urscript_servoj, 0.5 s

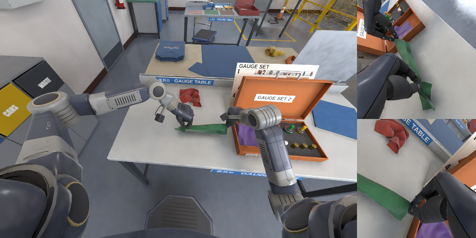R joints 51 33 -59 114 22 -90 18, 488 -207 106, 3 0 -100, 100 7 3, 0, tips 16 38 125, 17 51 126, 6 45 63, -10 43 56, -22 42 51. L joints 33 81 -93 91 101 -56 -38, 454 11 109, 4 2 -100, -1 100 2, 0, tips 15 -47 124, 15 -60 126, 6 -45 63, -10 -43 56, -22 -42 51. Torso joints 552. Base. Head 5 52. Camera 108 6 606, 61 5 -79, 9 -100 0
servoj([0.8942, 0.5820, -1.0234, 1.9908, 0.3868, -1.5712, 0.3112]) # right
rq_move(255) # right
set_thumb([0.016, 0.038, 0.125]) # right
set_index([0.017, 0.051, 0.126]) # right
set_middle([0.006, 0.045, 0.063]) # right
set_ring([-0.010, 0.043, 0.056]) # right
set_little([-0.022, 0.042, 0.051]) # right
servoj([0.5710, 1.4214, -1.6153, 1.5887, 1.7586, -0.9848, -0.6625]) # left
rq_move(255) # left
set_thumb([0.015, -0.047, 0.124]) # left
set_index([0.015, -0.060, 0.126]) # left
set_middle([0.006, -0.045, 0.063]) # left
set_ring([-0.010, -0.043, 0.056]) # left
set_little([-0.022, -0.042, 0.051]) # left
set_torso([0.552])
set_base([0.000, 0.000, 0.0000])
set_head([0.0878, 0.9081])

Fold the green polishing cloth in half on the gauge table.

servoj([0.8193, 0.6620, -0.9923, 2.1108, 0.3760, -1.6957, 0.4594]) # right
rq_move(254) # right
set_thumb([0.019, 0.070, 0.111]) # right
set_index([0.023, 0.021, 0.110]) # right
set_ring([-0.011, 0.043, 0.056]) # right
set_little([-0.021, 0.041, 0.052]) # right
servoj([0.6351, 1.5103, -1.5326, 1.6529, 1.8220, -1.0561, -0.6942]) # left
set_thumb([0.019, -0.074, 0.111]) # left
set_index([0.021, -0.031, 0.112]) # left
set_base([0.000, 0.000, 0.0001])
